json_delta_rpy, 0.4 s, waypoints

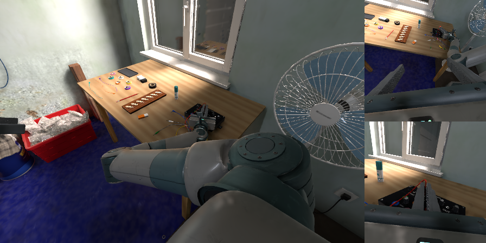R 431 -694 66, 42 -90 -6, -91 -42 -1, 6. L 663 -10 295, -11 -81 -57, -95 -8 30, 128. Camera 107 -64 584, 46 -58 -67, -78 -62 0

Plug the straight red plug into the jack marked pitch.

{"right": {"position": {"x": -0.5, "y": 1.0, "z": -12.0}, "rotation": {"roll": 0.9, "pitch": 0.8, "yaw": 0.0}, "grip": 0.00}, "left": {"position": {"x": 0.2, "y": -0.1, "z": -0.1}}}
